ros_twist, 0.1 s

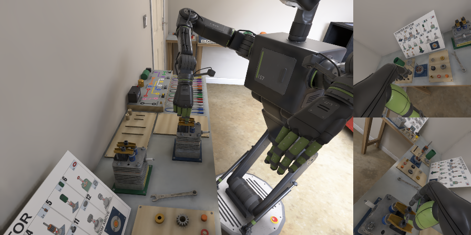R 441 -67 181, 1 1 -100, 49 87 1, 8, tips 15 30 125, 15 63 125, 7 43 70, -10 40 64, -22 40 57. L 405 345 339, 0 0 -100, -100 0 0, 96, tips 15 12 123, 21 -106 124, 4 -106 125, -13 -107 122, -28 -104 102. Base. Camera 780 530 652, -36 -74 -56, -90 43 2

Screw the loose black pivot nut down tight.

right_twist: {linear: {x: -0.007, y: 0.003, z: -0.011}, angular: {x: 0.00, y: 0.04, z: 0.92}}
right_gripper: {position: 0.009}
right_thumb: {thumb_x: 0.000, thumb_y: 0.000, thumb_z: 0.000}
right_index: {index_x: 0.000, index_y: 0.000, index_z: 0.000}
right_middle: {middle_x: 0.000, middle_y: 0.000, middle_z: 0.000}
right_ring: {ring_x: 0.000, ring_y: 0.000, ring_z: 0.000}
right_little: {little_x: 0.000, little_y: 0.000, little_z: 0.000}
left_twist: {linear: {x: 0.000, y: 0.000, z: 0.000}, angular: {x: 0.00, y: 0.00, z: 0.00}}
left_gripper: {position: 0.096}
left_thumb: {thumb_x: 0.000, thumb_y: 0.000, thumb_z: 0.000}
left_index: {index_x: 0.000, index_y: 0.000, index_z: 0.000}
left_middle: {middle_x: 0.000, middle_y: 0.000, middle_z: 0.000}
left_ring: {ring_x: 0.000, ring_y: 0.000, ring_z: 0.000}
left_little: {little_x: 0.000, little_y: 0.000, little_z: 0.000}
cmd_vel: {linear: {x: 0.000, y: 0.000}, angular: {z: 0.00}}
